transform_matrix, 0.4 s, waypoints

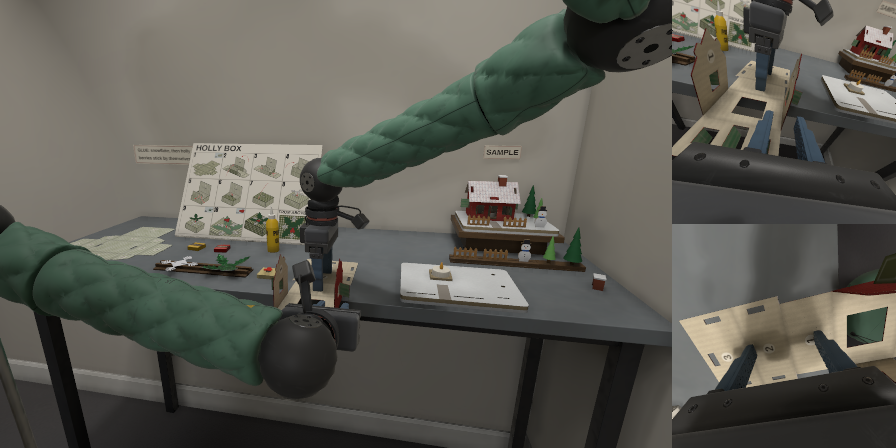R 657 -248 13, 0 0 -100, -100 -1 0, 80. L 502 -303 26, 97 1 -26, 1 -100 0, 30. Base. Camera -32 -415 334, 94 19 -28, 20 -98 0
right matrix: 0.009 -1.000 0.000 0.657 -1.000 -0.009 -0.001 -0.248 0.001 0.000 -1.000 0.013; gripper: 0.080
left matrix: 0.255 0.013 0.967 0.502 0.000 -1.000 0.013 -0.303 0.967 -0.003 -0.255 0.026; gripper: 0.030
base: 0.000 0.000 0.000

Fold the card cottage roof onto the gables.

right matrix: 0.010 -1.000 0.002 0.657 -1.000 -0.010 -0.001 -0.248 0.001 -0.002 -1.000 0.006
left matrix: 0.259 0.010 0.966 0.541 0.001 -1.000 0.010 -0.303 0.966 -0.001 -0.259 0.015
